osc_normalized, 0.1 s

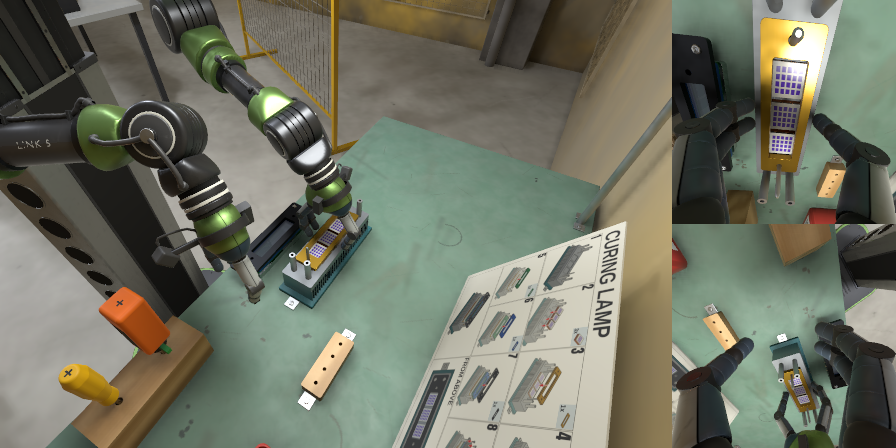R 336 -208 168, -1 1 -100, -81 58 2, 67, tips 0 -43 145, 12 42 147, -12 42 147. L 437 -21 76, -2 0 -100, 94 -35 -2, 63, tips 0 41 145, 12 -40 146, -12 -40 146. Base. Camera 543 -471 622, -13 66 -74, 98 20 1

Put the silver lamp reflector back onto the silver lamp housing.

[-0.033, 0.089, -0.043, 0.000, 0.000, 0.029, -0.08, 0.000, 0.000, 0.000, 0.000, 0.000, 0.000, 0.000, 0.000, 0.000, 0.000, 0.000, 0.103, 0.000, 0.000, 0.000, -0.01, 0.000, 0.000, 0.000, 0.000, 0.000, 0.000, 0.000, 0.000, 0.000, 0.000, 0.000, 0.000]
